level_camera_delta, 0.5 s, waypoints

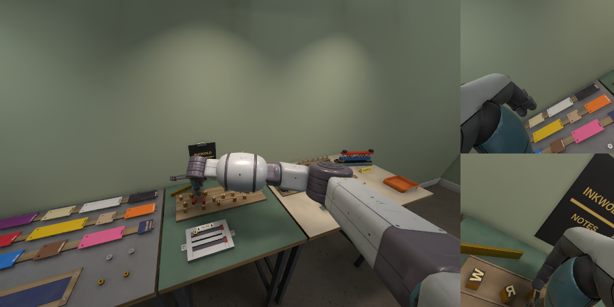R -163 551 605, -1 100 4, -14 -4 99, 4, tips 22 40 153, 24 75 155, 9 55 90. L -508 119 182, 0 100 0, 35 0 -94, 119, tips 22 14 152, 30 -130 154, 6 -130 154. Camera 596, 0 48 88, 100 0 0

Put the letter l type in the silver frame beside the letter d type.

R504467478499465499496t500503499i500497500m500500498 L500500500500500500500
